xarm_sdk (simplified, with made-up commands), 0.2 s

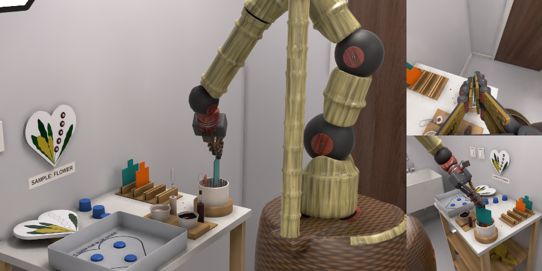R 470 4 200, 44 -53 -72, -77 -64 0, 2. Camera -980 1202 785, 75 -60 -28, -62 -79 0
arm.set_servo_cartesian([469.8, 3.7, 199.5, 179.8, -43.8, -50.0])
arm.set_gripper_position(13)

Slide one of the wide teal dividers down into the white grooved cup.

arm.set_servo_cartesian([469.4, 4.2, 187.2, 180.0, -43.7, -50.0])
arm.set_gripper_position(2)
